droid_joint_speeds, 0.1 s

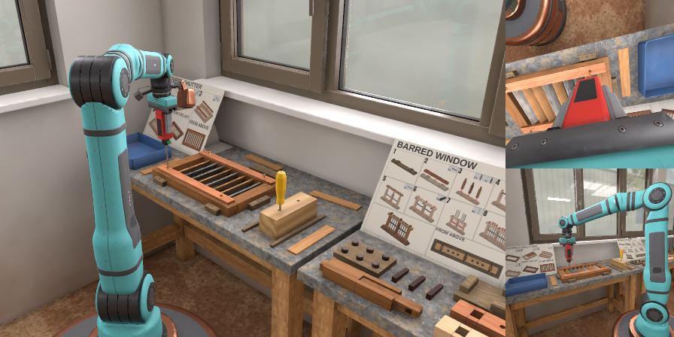R joints -7 -2 106 0 77 41, 623 67 208, -1 0 -100, 56 83 0, 42. Camera -942 -546 797, 90 17 -41, 18 -98 -1

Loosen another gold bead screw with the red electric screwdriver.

[0.08, -0.06, 0.06, 0.00, 0.01, -0.08, 0.71]
